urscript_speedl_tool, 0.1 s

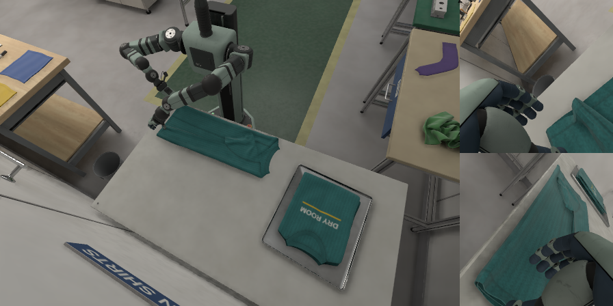R -400 993 877, 3 100 -1, 83 -3 -55, 47, tips 13 9 104, 18 69 105, 3 69 105, -10 70 102. L -478 993 701, 1 100 0, 94 -1 -33, 47, tips 13 -9 105, 18 -69 105, 3 -70 105, -11 -70 102. Base. Camera 1859, -7 89 46, 100 8 0

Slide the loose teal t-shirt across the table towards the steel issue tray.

speedl(in_tool([-0.001, 0.002, 0.101, -0.05, 0.02, -0.05]), a=5) # right
rq_move(105) # right
set_thumb([0.000, 0.000, 0.000]) # right
set_index([0.000, 0.000, 0.000]) # right
set_middle([0.000, 0.000, 0.000]) # right
set_ring([0.000, 0.000, 0.000]) # right
speedl(in_tool([-0.006, -0.020, 0.101, -0.04, 0.03, 0.04]), a=5) # left
rq_move(104) # left
set_thumb([0.000, 0.000, 0.000]) # left
set_index([0.000, 0.000, 0.000]) # left
set_middle([0.000, 0.000, 0.000]) # left
set_ring([0.000, 0.000, 0.000]) # left
set_base([0.000, 0.000, 0.00])
